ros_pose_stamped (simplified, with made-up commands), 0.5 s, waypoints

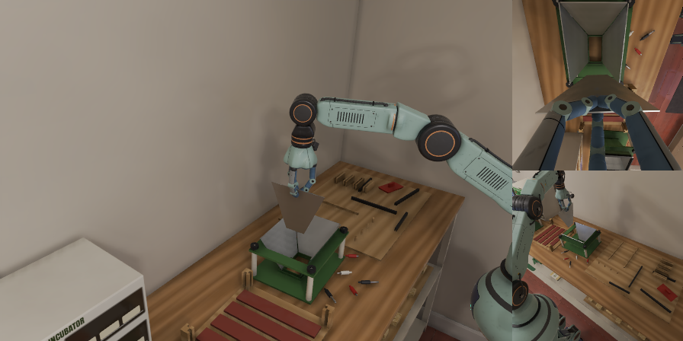R 597 261 1157, 0 0 -100, -89 45 0, 0, tips 0 -7 146, 6 3 146, -9 5 147. Base. Camera 73 1198 1739, 53 -73 -44, -80 -59 2
pose: {position: {x: 0.5968, y: 0.2610, z: 1.1571}, orientation: {x: -0.526, y: 0.850, z: 0.001, w: 0.002}}
gripper: {position: 0.0001}
thumb: {thumb_x: 0.0000, thumb_y: -0.0072, thumb_z: 0.1459}
index: {index_x: 0.0059, index_y: 0.0026, index_z: 0.1457}
middle: {middle_x: -0.0091, middle_y: 0.0052, middle_z: 0.1466}
base: {forward: 0.0000, left: 0.0000, turn_left: 0.000}

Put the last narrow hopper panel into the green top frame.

pose: {position: {x: 0.5986, y: 0.2600, z: 1.1361}, orientation: {x: -0.526, y: 0.850, z: 0.001, w: 0.002}}
gripper: {position: 0.0000}
thumb: {thumb_x: 0.0000, thumb_y: 0.0016, thumb_z: 0.1412}
index: {index_x: -0.0072, index_y: -0.0043, index_z: 0.1372}
middle: {middle_x: 0.0049, middle_y: -0.0030, middle_z: 0.1379}
base: {forward: 0.0000, left: -0.0003, turn_left: 0.000}
